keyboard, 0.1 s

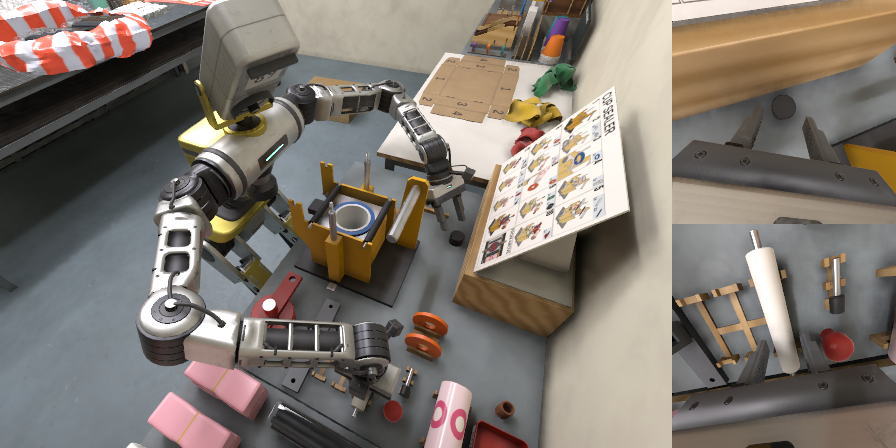R 27 712 194, 0 100 0, 89 0 -46, 44. L 299 688 614, 31 81 -49, -84 -1 -54, 56. Base. Camera 749, -3 74 67, 100 5 0

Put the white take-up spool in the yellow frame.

R> f1
